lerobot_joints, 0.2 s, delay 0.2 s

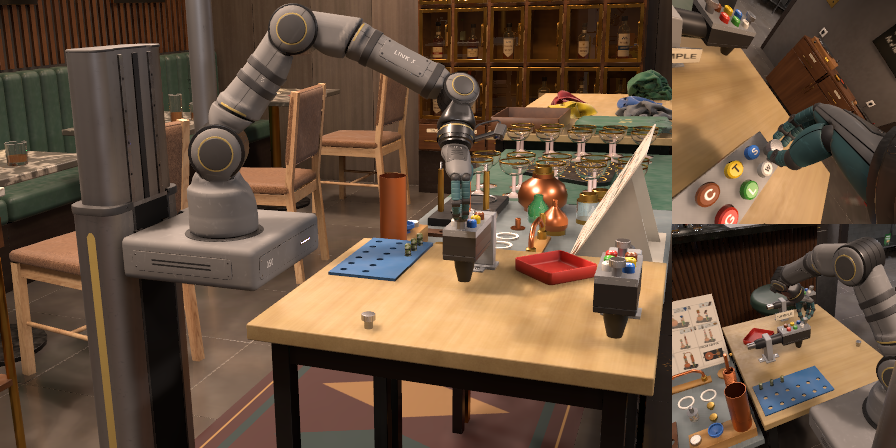R joints -23 28 -10 91 -35 68 108, 517 17 141, -1 0 -100, 20 -98 0, 15, tips 13 26 105, 20 53 106, 6 53 105. Torso joints 518. Base. Camera 857 -1341 488, -38 89 -25, 92 38 -3
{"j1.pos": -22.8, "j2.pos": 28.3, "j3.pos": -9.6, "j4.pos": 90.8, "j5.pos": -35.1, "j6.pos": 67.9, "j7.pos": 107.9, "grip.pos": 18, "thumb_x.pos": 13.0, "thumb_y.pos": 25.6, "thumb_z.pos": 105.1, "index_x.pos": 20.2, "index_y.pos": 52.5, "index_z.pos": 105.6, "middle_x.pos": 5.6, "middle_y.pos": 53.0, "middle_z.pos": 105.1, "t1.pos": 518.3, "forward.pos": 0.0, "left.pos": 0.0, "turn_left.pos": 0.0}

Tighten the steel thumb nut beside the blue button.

{"j1.pos": -22.1, "j2.pos": 40.2, "j3.pos": -12.3, "j4.pos": 72.5, "j5.pos": -23.6, "j6.pos": 87.8, "j7.pos": 124.1, "grip.pos": 21, "thumb_x.pos": 13.0, "thumb_y.pos": 24.5, "thumb_z.pos": 105.1, "index_x.pos": 20.2, "index_y.pos": 53.6, "index_z.pos": 105.6, "middle_x.pos": 5.5, "middle_y.pos": 54.0, "middle_z.pos": 105.1, "t1.pos": 518.2, "forward.pos": 0.1, "left.pos": 0.0, "turn_left.pos": 0.0}
